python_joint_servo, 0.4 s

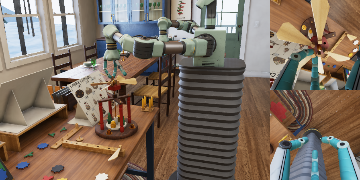R joints 113 69 -98 119 -117 121 -16, 389 -351 356, 0 0 -100, -90 -43 0, 44, tips 0 -30 146, 26 15 147, -26 15 147. L joints 95 48 -82 87 -139 132 139, 537 334 334, -1 7 -100, -85 53 4, 81, tips 0 119 121, 12 -7 148, -11 -6 148. Torso joints 483. Base. Camera -21 1588 672, 31 -90 -30, -95 -31 -3
right.servo_j([1.981, 1.199, -1.712, 2.085, -2.046, 2.110, -0.274])
right.gripper.move(0.044)
right.move_thumb(0.000, -0.030, 0.146)
right.move_index(0.026, 0.015, 0.147)
right.move_middle(-0.026, 0.015, 0.147)
left.servo_j([1.650, 0.840, -1.424, 1.527, -2.426, 2.304, 2.422])
left.gripper.move(0.081)
left.move_thumb(0.000, 0.119, 0.121)
left.move_index(0.012, -0.007, 0.148)
left.move_middle(-0.011, -0.006, 0.148)
torso.move(0.483)
base.move(0.000, 0.000, 0.000)

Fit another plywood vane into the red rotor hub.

right.move_index(0.026, 0.015, 0.146)
left.servo_j([1.650, 0.842, -1.425, 1.525, -2.426, 2.303, 2.419])
left.gripper.move(0.066)
left.move_index(-0.001, -0.005, 0.143)
left.move_middle(0.001, -0.005, 0.143)
